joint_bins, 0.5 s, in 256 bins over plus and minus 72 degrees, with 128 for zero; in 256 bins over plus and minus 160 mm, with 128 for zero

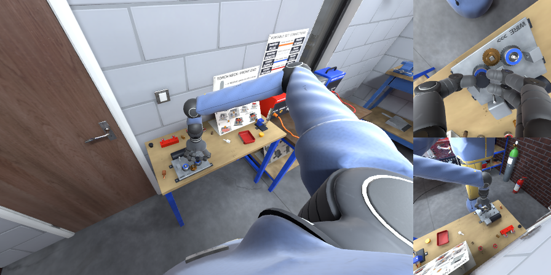R joints 85 45 -106 115 -74 -12 104, 632 -226 74, 0 0 -100, 57 82 0, 19, tips 0 -23 158, 15 17 161, -15 20 160. Torso joints 821. Base. Camera 128 -42 818, 62 -30 -72, -44 -90 0

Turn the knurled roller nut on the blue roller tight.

131 128 125 129 130 129 208 8 128 116 135 128 138 134 128 140 133 124 128 128 128
